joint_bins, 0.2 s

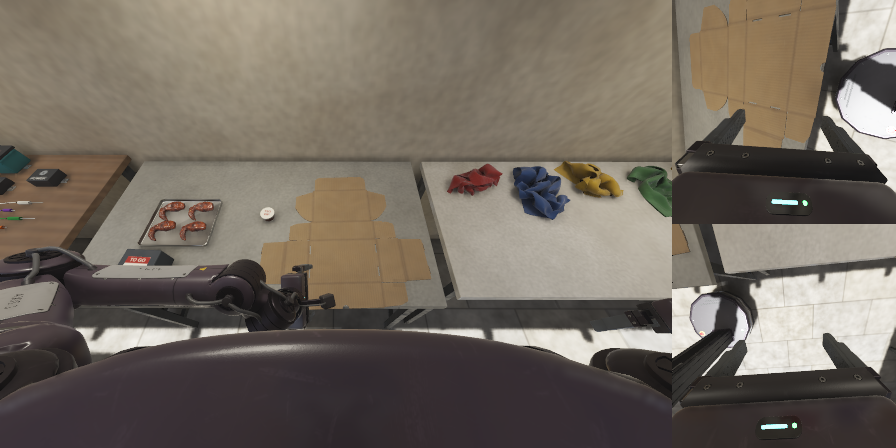R joints 45 127 -74 111 -60 16 82, 192 -589 1068, 0 0 -100, 0 -100 0, 110. L joints 49 50 -96 138 -46 -68 55, 294 70 962, 46 -19 -87, -89 -5 -46, 110. Torso joints 858. Base. Head 0 57. Camera 122 -2 1555, 54 0 -84, 0 -100 0

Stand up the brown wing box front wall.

128 128 128 128 128 128 128 255 131 134 124 132 116 133 134 255 128 128 128 128 128 128
